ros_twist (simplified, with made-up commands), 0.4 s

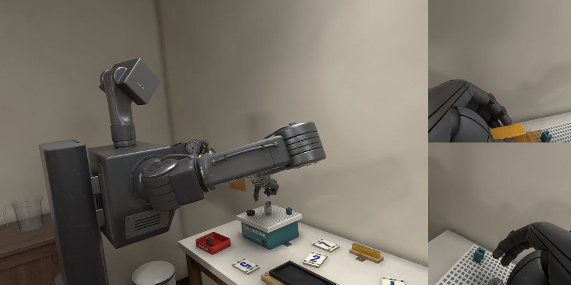R 516 -11 965, 7 45 -89, 99 8 12, 43, tips 13 12 104, 20 67 105, 5 67 105, -8 34 54, -18 33 49. L 539 179 1023, 1 -74 -67, -100 0 0, 11, tips 13 -27 104, 21 -51 105, 5 -51 105, -9 -36 47, -18 -35 43. Base. Camera -194 -845 1321, 53 84 -13, 83 -54 -10

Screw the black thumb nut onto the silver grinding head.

right_twist: {linear: {x: -0.035, y: 0.047, z: -0.009}, angular: {x: -0.37, y: -0.08, z: 0.58}}
right_gripper: {position: 0.043}
right_thumb: {thumb_x: 0.000, thumb_y: 0.000, thumb_z: 0.000}
right_index: {index_x: 0.000, index_y: 0.000, index_z: 0.000}
right_middle: {middle_x: 0.000, middle_y: 0.000, middle_z: 0.000}
right_ring: {ring_x: 0.000, ring_y: -0.001, ring_z: 0.003}
right_little: {little_x: 0.000, little_y: 0.000, little_z: 0.000}
left_twist: {linear: {x: 0.000, y: 0.000, z: 0.000}, angular: {x: 0.00, y: 0.00, z: 0.00}}
left_gripper: {position: 0.000}
left_thumb: {thumb_x: 0.000, thumb_y: 0.000, thumb_z: 0.000}
left_index: {index_x: 0.000, index_y: 0.000, index_z: 0.000}
left_middle: {middle_x: 0.000, middle_y: 0.000, middle_z: 0.000}
left_ring: {ring_x: 0.000, ring_y: 0.000, ring_z: 0.000}
left_little: {little_x: 0.000, little_y: 0.000, little_z: 0.000}
cmd_vel: {linear: {x: 0.000, y: 0.000}, angular: {z: 0.000}}
